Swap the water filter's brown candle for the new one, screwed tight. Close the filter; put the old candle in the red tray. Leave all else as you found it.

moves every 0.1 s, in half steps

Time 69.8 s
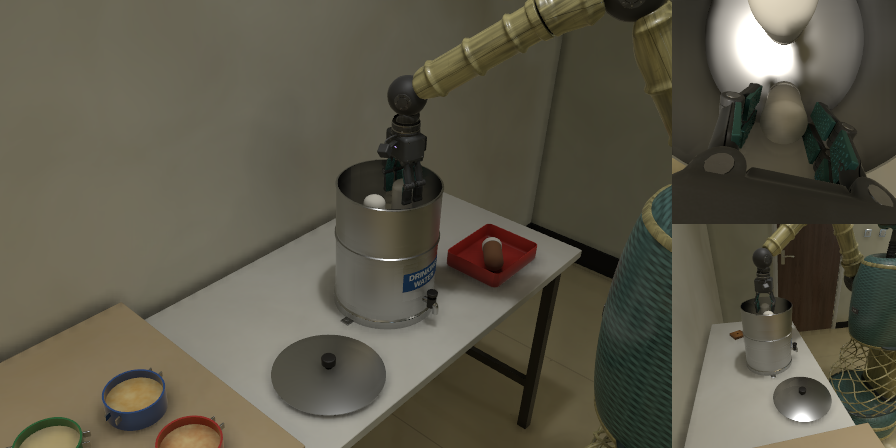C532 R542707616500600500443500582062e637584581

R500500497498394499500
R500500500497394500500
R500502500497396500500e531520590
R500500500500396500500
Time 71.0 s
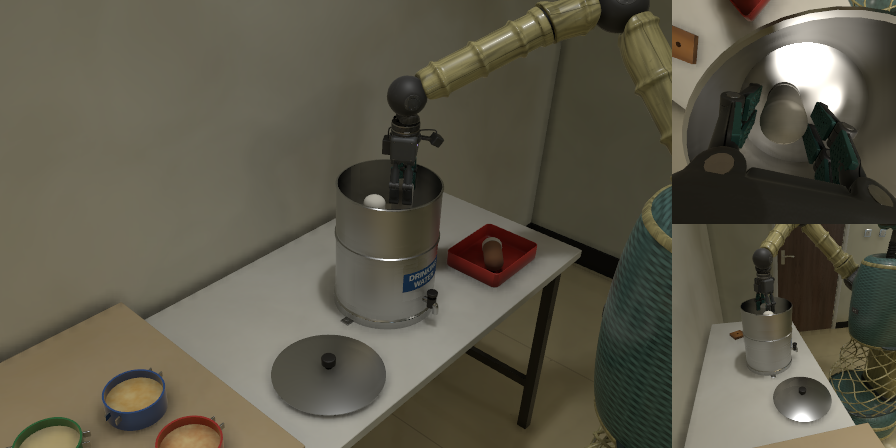C532 R542707616500600500489500401062e652605633

R501500498498394499500e510550554
R500500500497394500500
R500502500497396500500e506550549
R498502499500394500500
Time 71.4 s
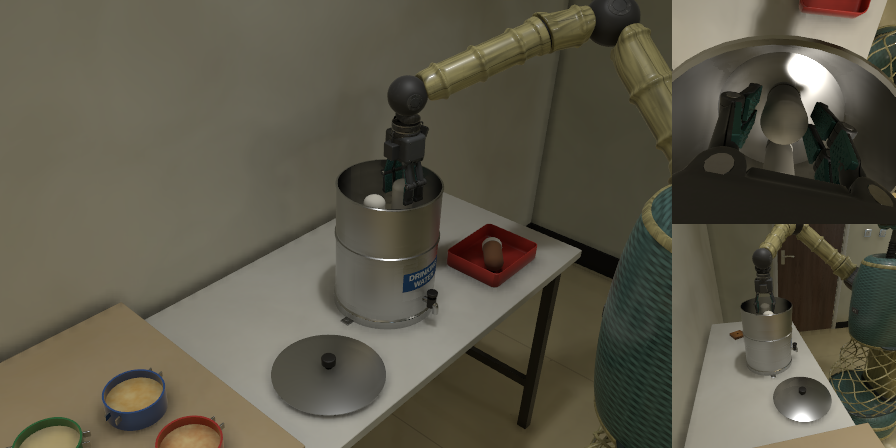C532 R542707617500600500564500423062e654616644

R501500498500394500500e503544537
R501500498498394499500
R500500500498396499500e501546533
R498500499500396500500
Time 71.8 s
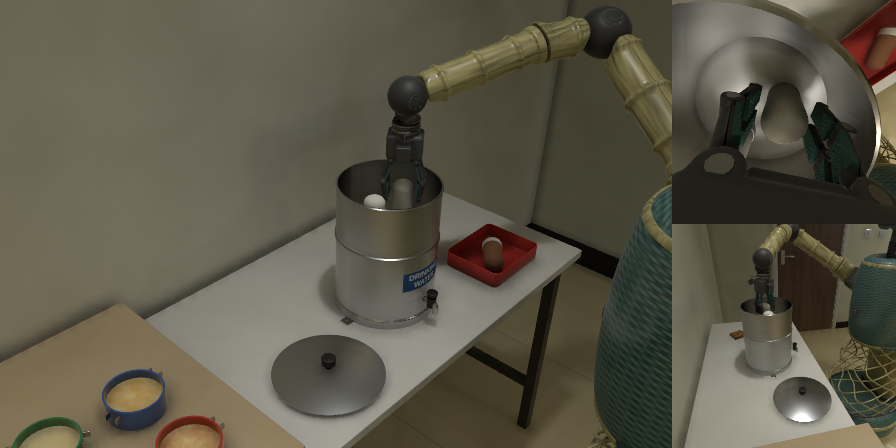C532 R542706616500600500600500493062e655625651

R500502500498394499500e499544529
R501500498498394499500
R500500500498394499500e498540523
R498500499500394500500
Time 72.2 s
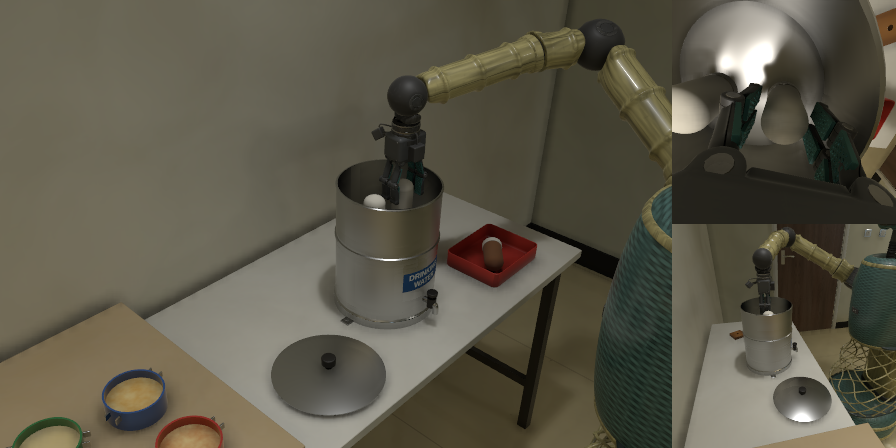C532 R543706617500600500574500567062e654634657

R498502499500394500500e497540520
R501500498498394499500
R500500500498394499500e498534516
R500500500500406500500
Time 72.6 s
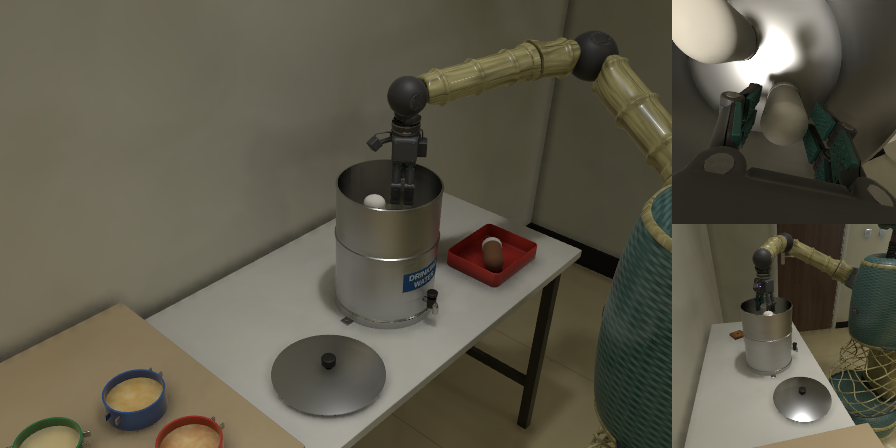C532 R543707617500600500512500599062e654642661

R500500500500448500500
hold
R498500499500498500500
R500500497500500500460
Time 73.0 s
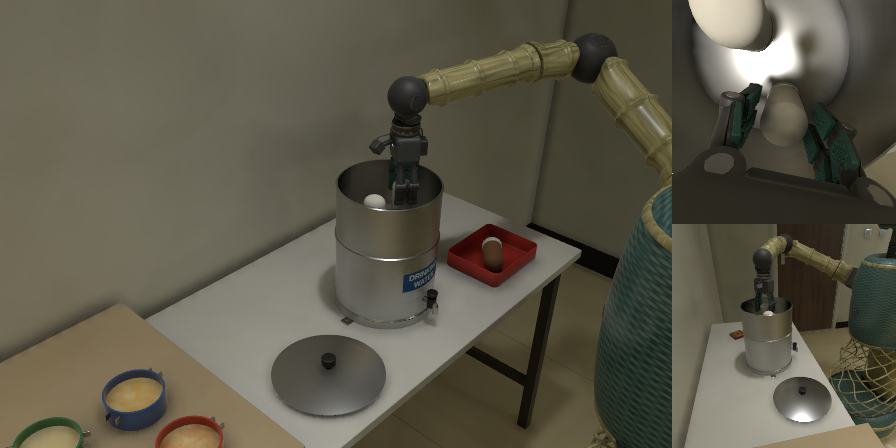C532 R543707617500600500488500599062e654644661

R501500498500500500460
R500498500500500500460
R501500498498500499490e498508503
R501500498500514500490e499504502
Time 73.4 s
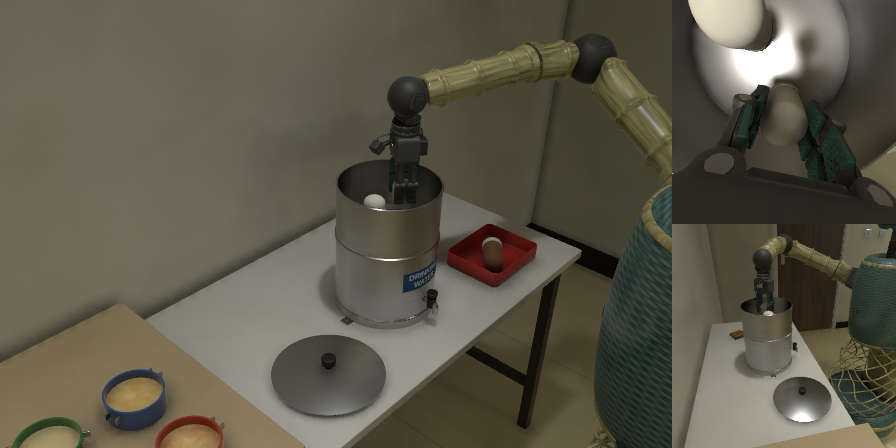C532 R543707617500600500490500599046e653644662

R501500498500554500490
R501500498500590500500e502472487
R500500497500606500500
R500500497500606500500e503464482
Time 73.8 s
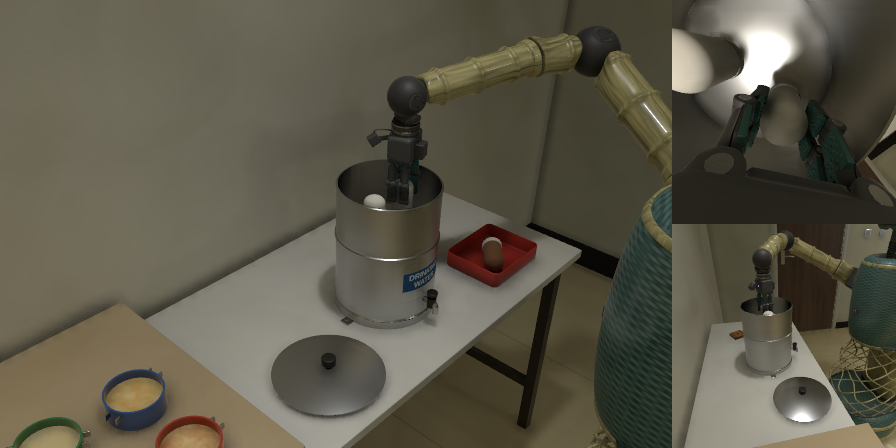C532 R543707617500600500553500585046e654639659

R500500497502608501500e502468484
R500500497502606501500
R500500497502608501500e502460477
R500500497503606500500
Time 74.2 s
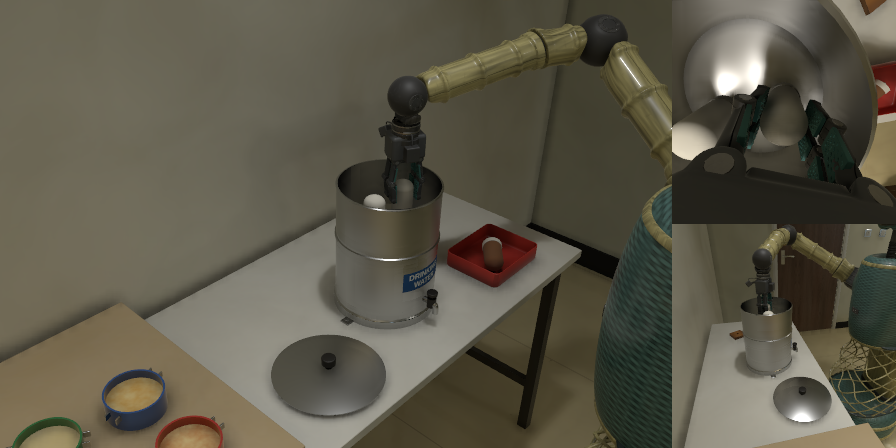C532 R543707617500600500598500520046e655631655

R500500497502606501500e500458473
R500500497503606500500
R500500497503606500500e496456468
R500500497502606501500
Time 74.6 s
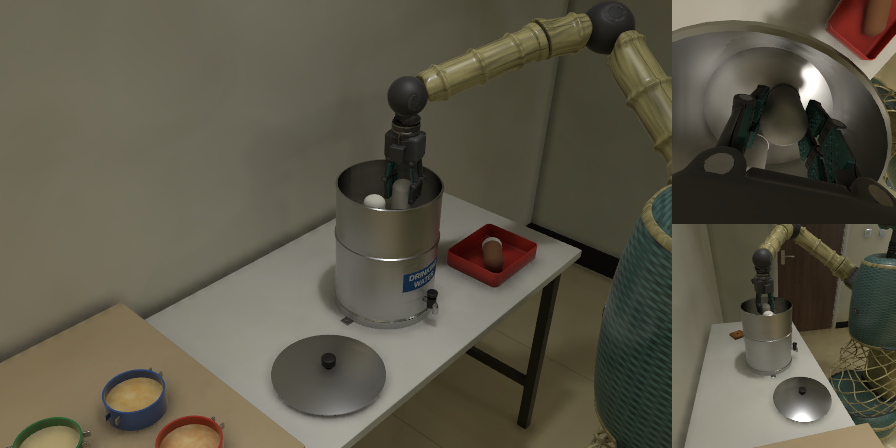C532 R543707617500600500587500451046e655622649

R500500497502606501500e497454463
R498500496503606500500
R497500498503606500500e494452454
R497500498503606500500
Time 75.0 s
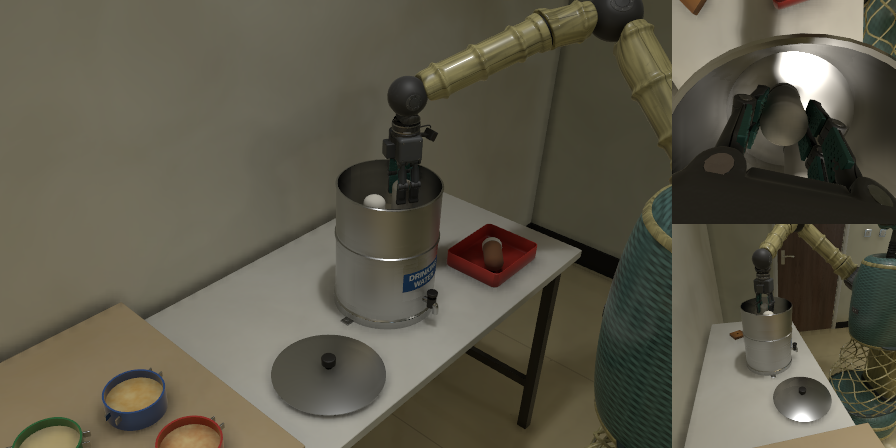C532 R543707617500600499515499401046e654612640

R498500499504606501500e490450446
R498500499504604501500
R498500499503606500500e486450435
R498498499504606498500
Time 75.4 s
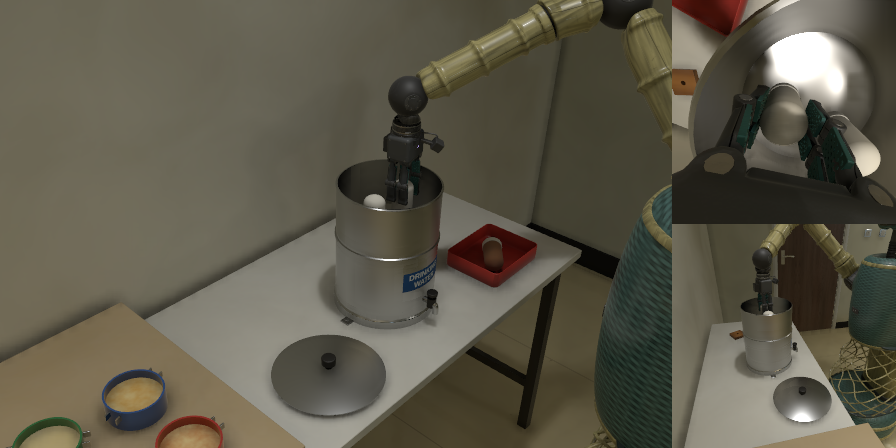C532 R543707616499600498439498421046e652602629

R498498499504606498500e478452425
R498498499504608498500
R498498499504606498500e474460417
R498498499505606496500
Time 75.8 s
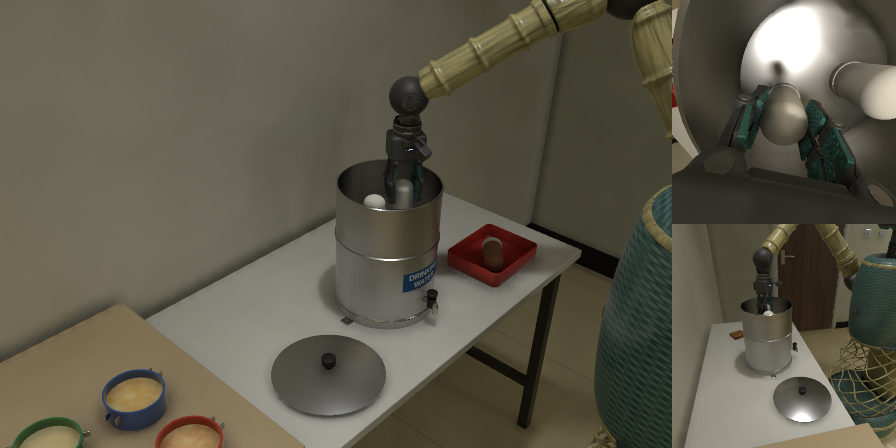C532 R542707616499600499401498490046e649593613

R498498499504604495500e468468412
R498498499502606497500
R498498499502606497500e464478410
R498498499502606497500
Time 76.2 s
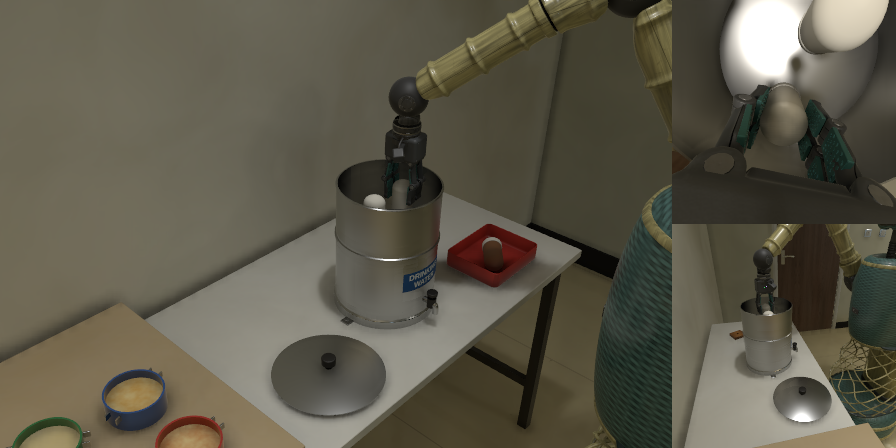C532 R542707616499600500424499565046e642586594

R500498500500604497500
R500496500501604498500e462494413
R500496497501606498500
R500496497500598500500
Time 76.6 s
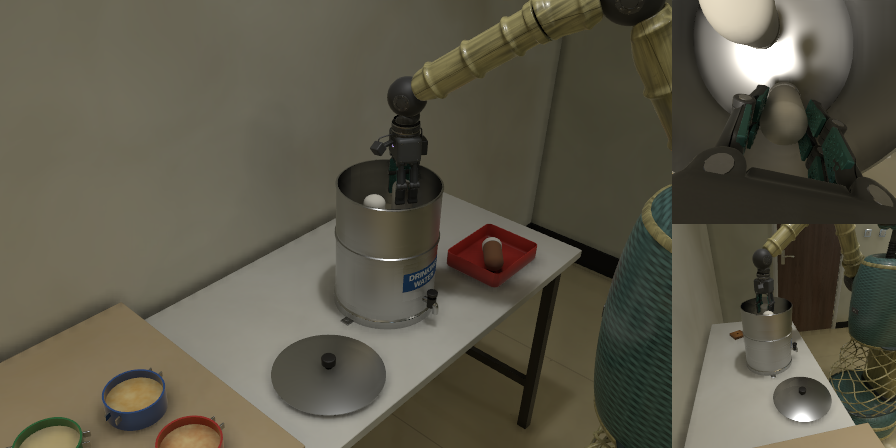C532 R542707616500600500480500598047e634585575

R500498497502560501500e480502453
hold
R498498499500508500500
hold
hold
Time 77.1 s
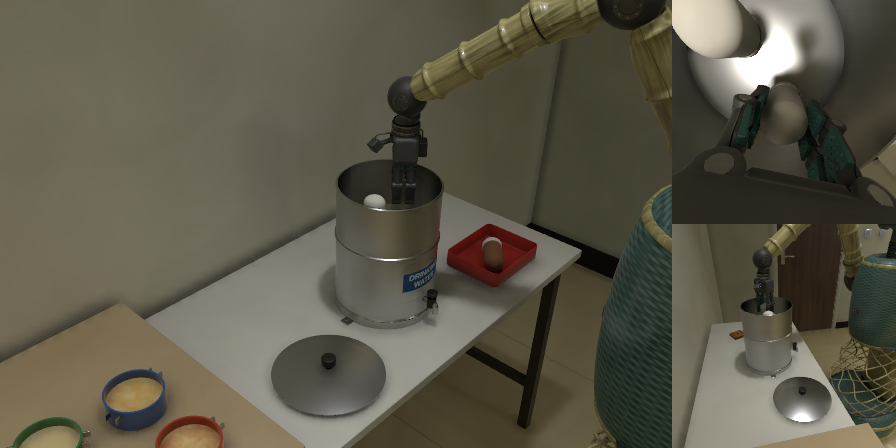C532 R542707616500600500505500600046e632585570

R500498497500504500516
hold
hold
hold
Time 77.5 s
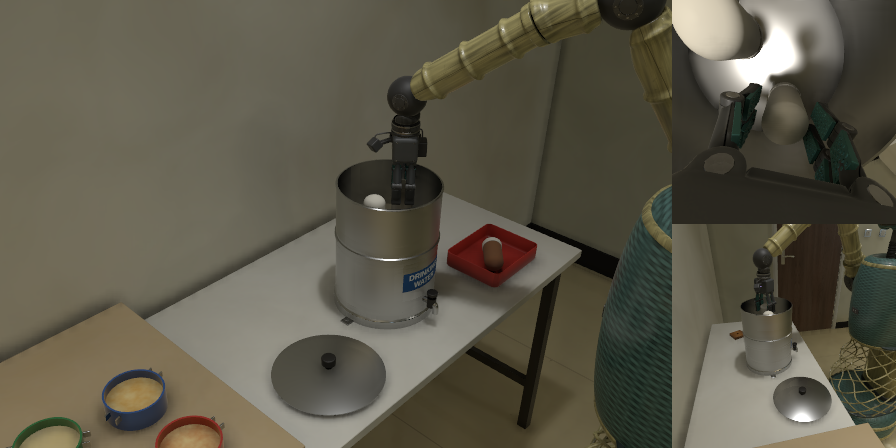C532 R542707616500600500506500600062e632585570

R500492500
R500468500500498500500
R500440497500494500500
R495418489500488500500
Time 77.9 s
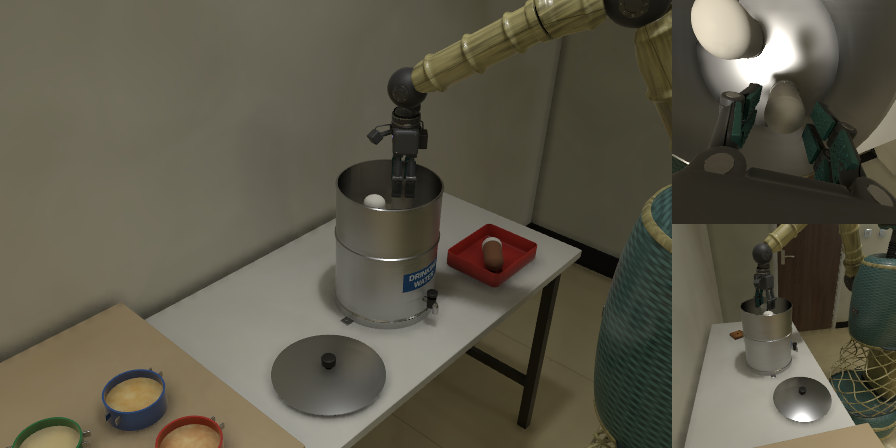C532 R542700616500600500505500600062e635583568

R486412475500482500500e533480489
R471426449500476500500e519488487
R457450427500472500500e501496478
R449474413498470499500e487504473
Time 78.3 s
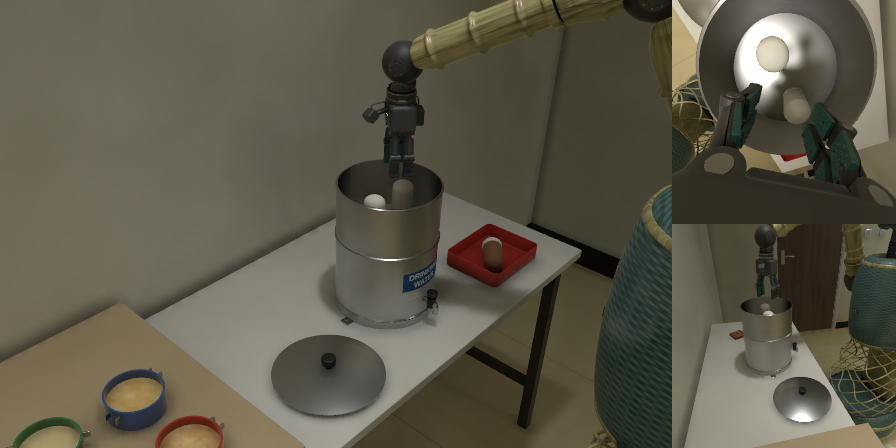C532 R538685608500600500490500600062e639580564

R448490408498470499500e481508476
R450500406500470500500e478512489
R451506407500470500500e481512513
R448510408499470502500e473516513
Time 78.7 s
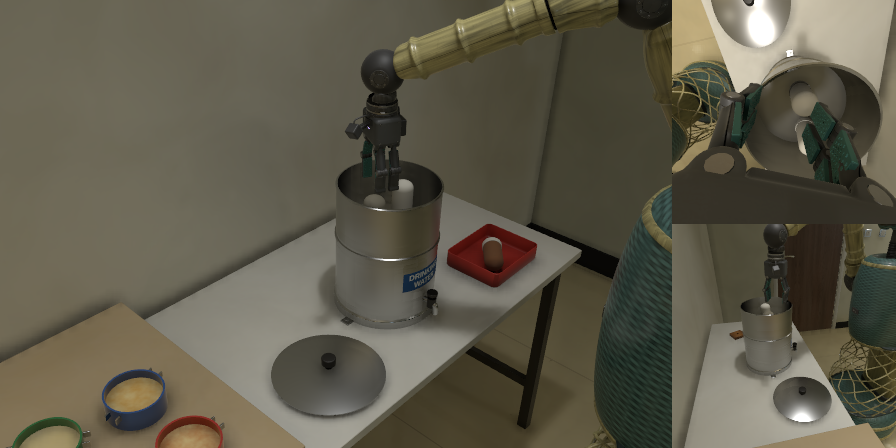C532 R527683588500600501468499595062e635582562

R447516409497472500500e469520519
R450524409498472499500e463526530
R452532413499470502500e458532537
R456544418499470502500e454540543
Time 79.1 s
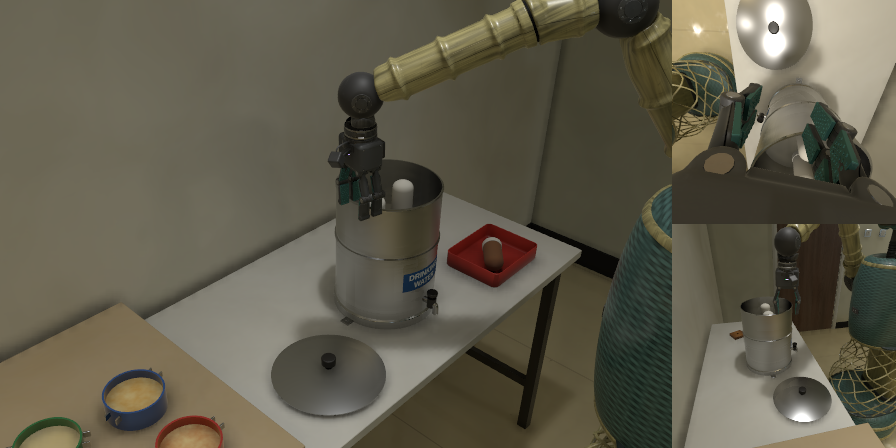C532 R514688565501600501445500584062e626588566

R456556421499470502500e445550554
R460568429497472500500e442554542
R466578438497470500500e440558538
R473586446499470502500e442560529
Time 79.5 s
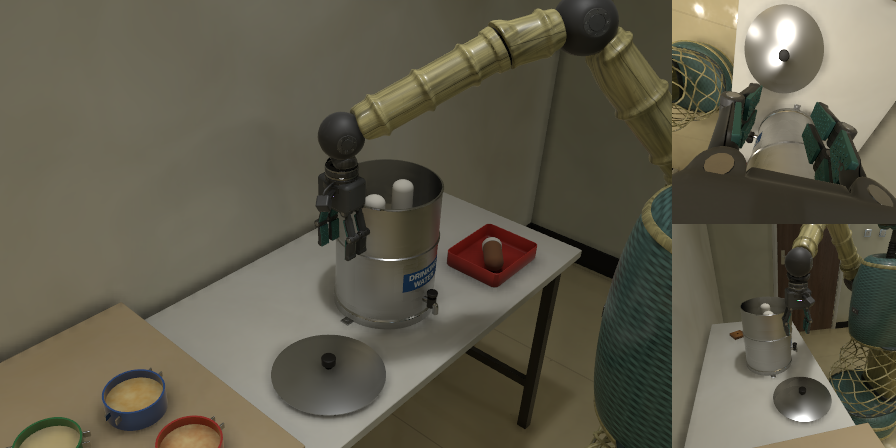C532 R506702549501600500428500569062e613600575

R476592455499472502497e446556513
R482598464500470500500e449554502
R485600469500470500500e449562522
R489602477499472502500e452568535
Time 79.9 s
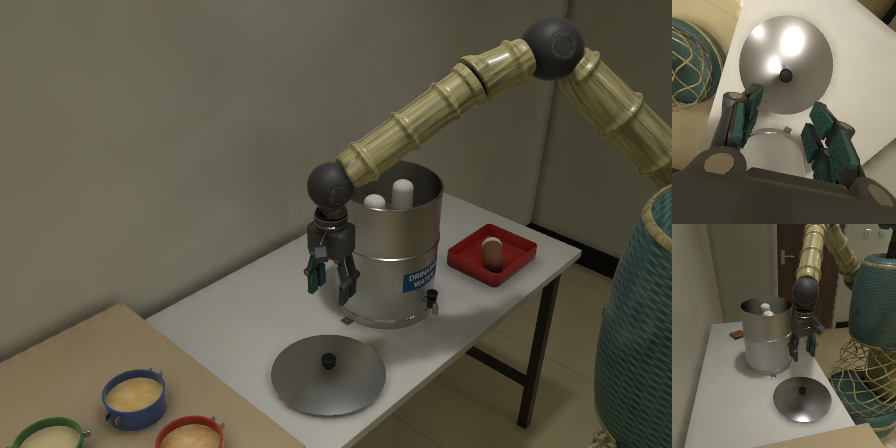C532 R502721542501600500415500553059e602613578

R492604487499474502500e457564521
R495602489500478500500e461556506
R497596490500482500500e464550501
R498574496499490502500e476538499
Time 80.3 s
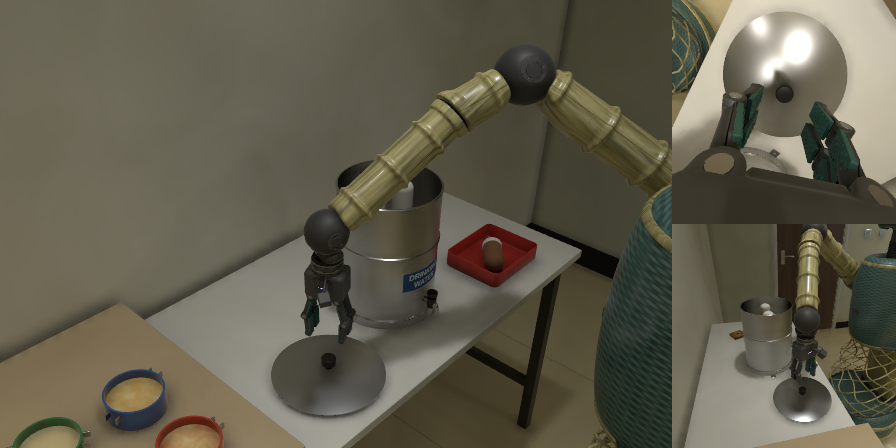C532 R500746538501600500406501535059e592626581

R500550500499496502500e486524499
R503522500e493510500
Re499502502
hold
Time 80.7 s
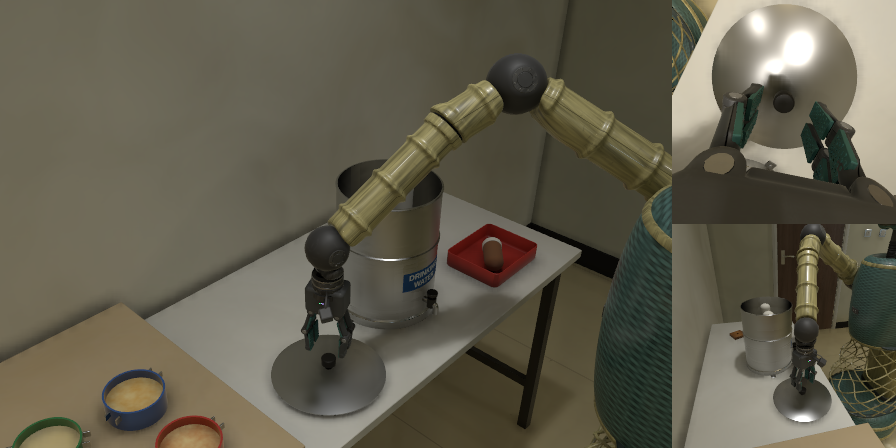C532 R500753538500600500406500534059e590630581

hold
hold
R500526497e489520505
R498550496e480544517
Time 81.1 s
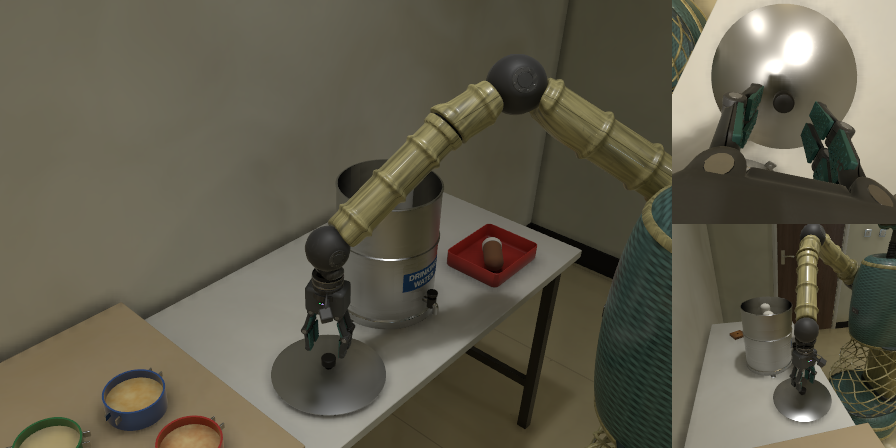C532 R500754538500600500406500534059e590631582

R497558498e480546517
R497546500e485532507
R501524498502498501500e491516499
R501506498
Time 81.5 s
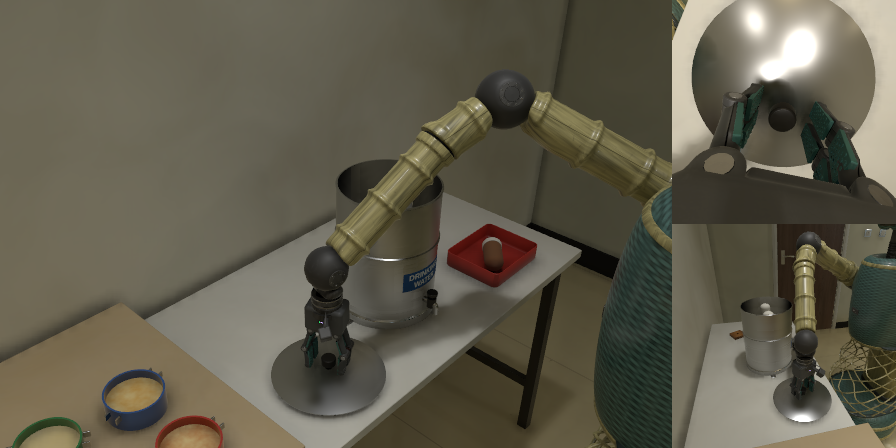C532 R499764538500600500406500533059e586639584

hold
R500500500500500500460
R500500500500500500460
R500500500500500500460
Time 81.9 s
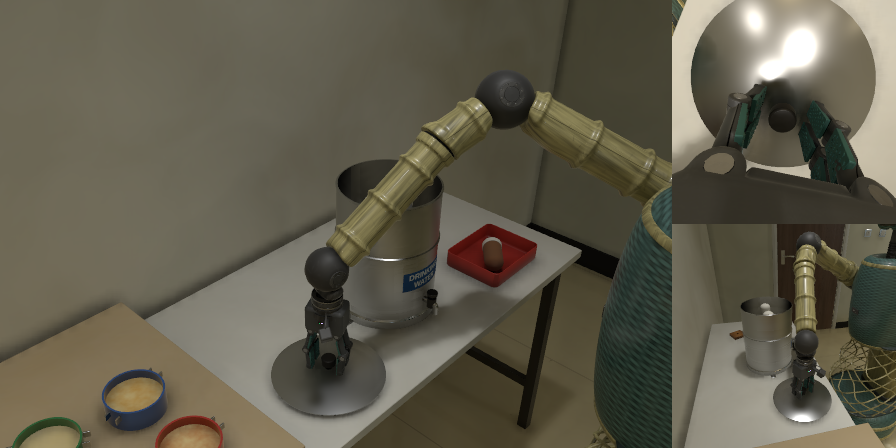C532 R499765538500600500406500533043e586639584

R500500500500500500460
R500500500500500500490
R500500500500500500490
R500500500500500500490
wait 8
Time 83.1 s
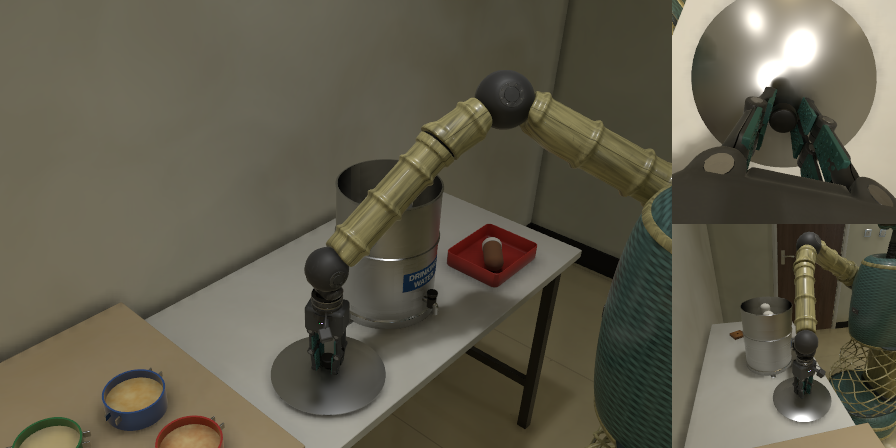C532 R499765538500600500406500533030e586639584

R500472500
R500440500
R500408503e527454510
R502394504e532450514
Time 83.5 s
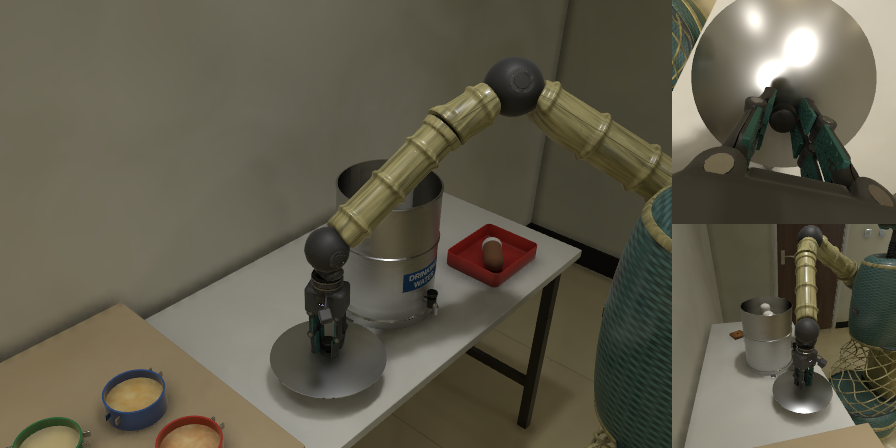C532 R499753538500600500406500533030e590632584

R502390504e535448510
R502390504e534452508
R504388505e535452506
R503388510e537454507
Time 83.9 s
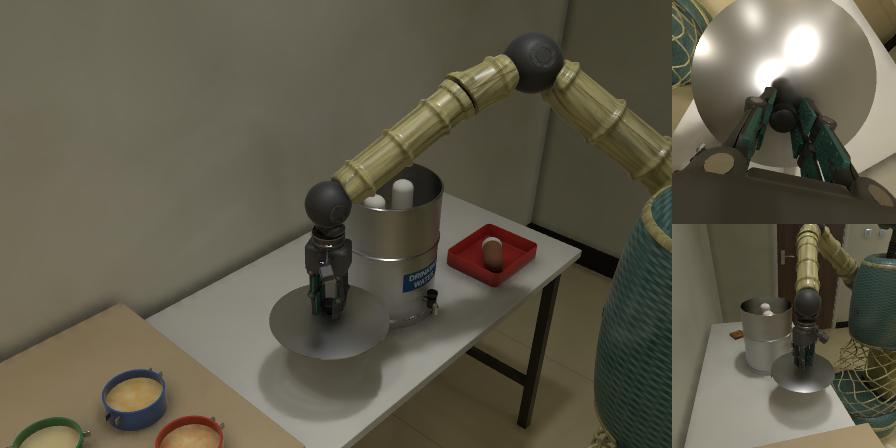C532 R500726539500600500406500533030e598621586

R503390512500502500500e537456507
R505392514e537460507
R510392517e539460508
R512392521e537462510
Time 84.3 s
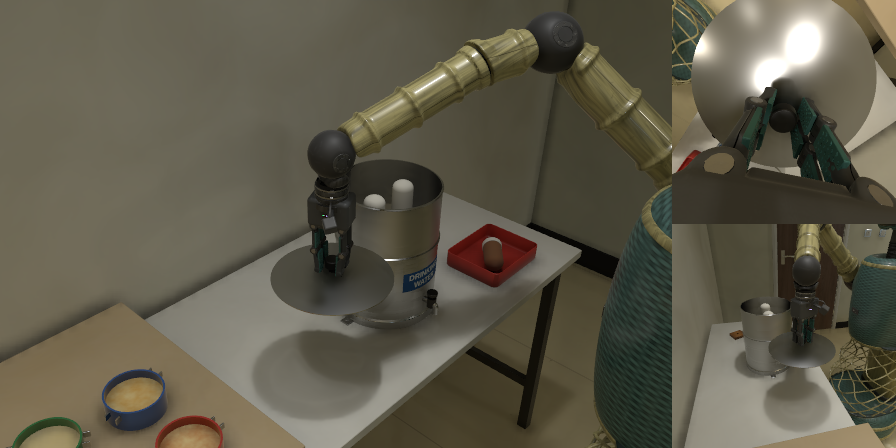C532 R502702543500600500406500534030e606612588

R512394528e538464513
R515396533e541466515
R521402543e543468519
R527408554e547470527
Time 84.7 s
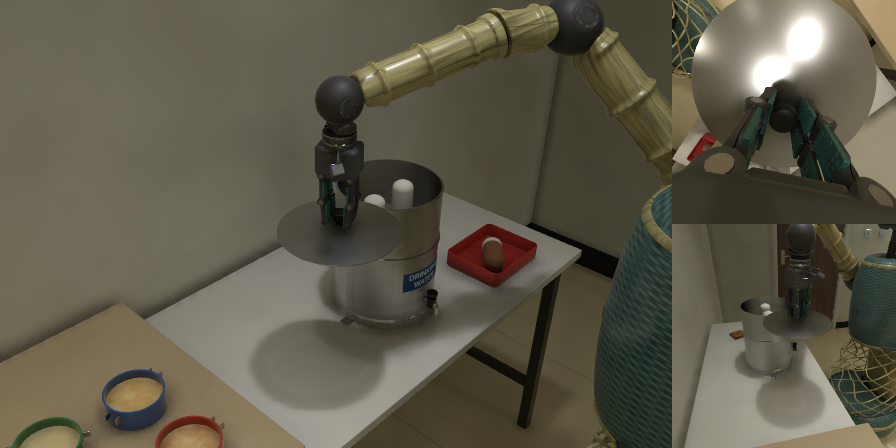C532 R506680551500600500406500534030e616604592

R534424569e550474537
R540442581e553478546
R544470589e554486555
R545494595e554492559
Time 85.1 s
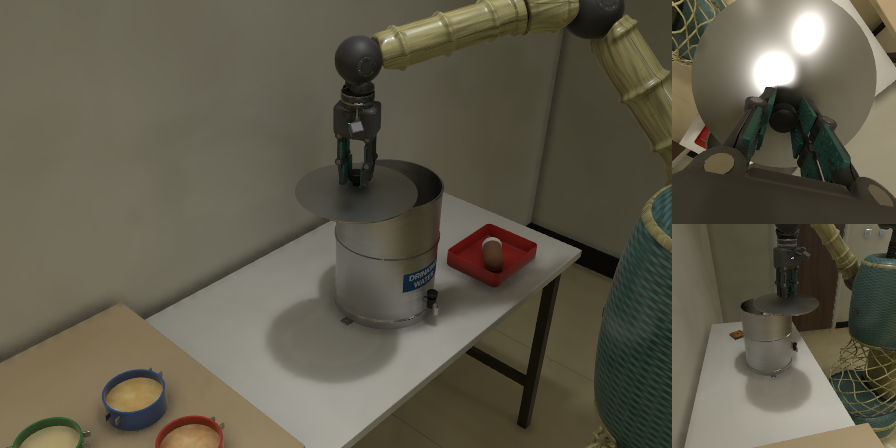C532 R515670569499600500406499533030e628599602

R548512597e553498563
R549520595e551502562
R548524594e551506559
R546524593e550510557
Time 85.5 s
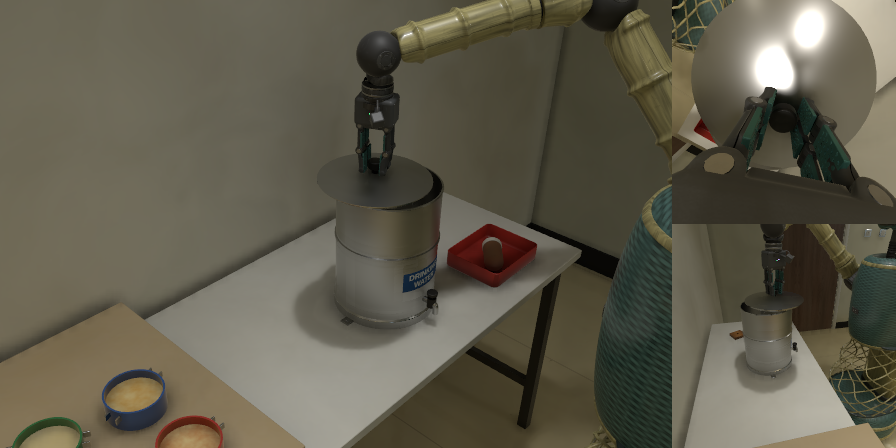C532 R524674588499600500406500534030e640599616

R546526593e549512555
R543528586e545512550
R530530557
R514532528
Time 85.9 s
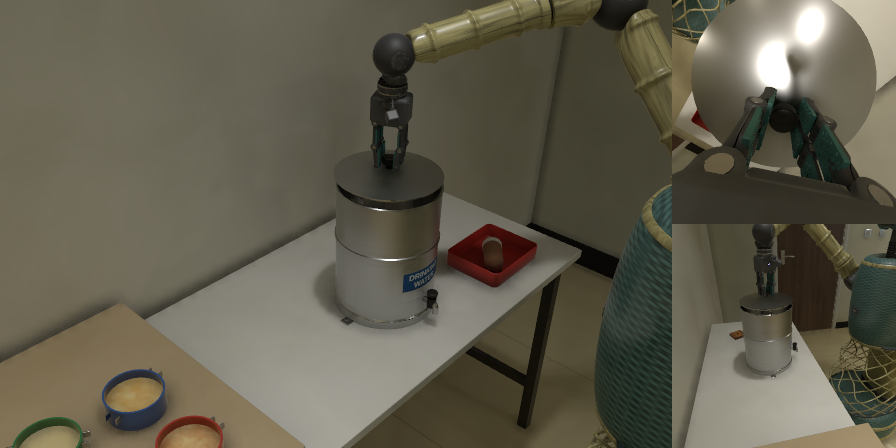C532 R533680606499600500406499534030e649602627

R504520508
hold
R500498500
hold
hold
